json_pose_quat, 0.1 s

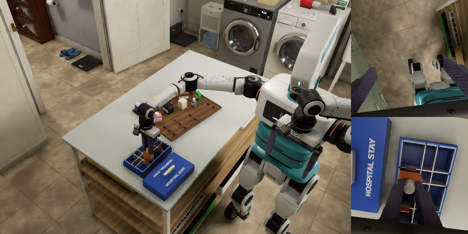R 535 -469 124, 0 0 -100, 18 -98 0, 21. L 412 156 483, 0 0 -100, 0 -100 0, 128. Base. Camera 1139 378 1259, -51 -55 -66, -74 67 1
{"right": {"position": [0.535, -0.469, 0.124], "rotation": [0.000, -0.996, -0.091, 0.000], "gripper": 0.021}, "left": {"position": [0.412, 0.156, 0.483], "rotation": [0.000, 1.000, 0.001, 0.000], "gripper": 0.128}, "base": [0.000, 0.000, 0.000]}

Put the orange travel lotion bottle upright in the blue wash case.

{"right": {"position": [0.535, -0.469, 0.119], "gripper": 0.000}}
